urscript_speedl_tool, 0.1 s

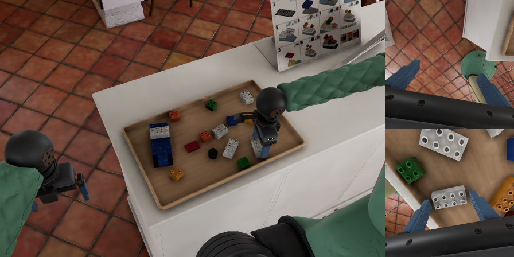R 230 997 687, 0 100 0, -19 0 98, 74. L -309 803 387, 0 100 0, 97 0 26, 110. Base. Camera 1033, 1 80 60, 100 -1 0

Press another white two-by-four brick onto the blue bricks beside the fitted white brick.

speedl(in_tool([0.000, -0.002, 0.026, 0.00, 0.00, 0.00]), a=5) # right
rq_move(83) # right
speedl(in_tool([0.000, 0.000, 0.000, 0.00, 0.00, 0.00]), a=5) # left
rq_move(0) # left
set_base([0.000, 0.000, 0.00])
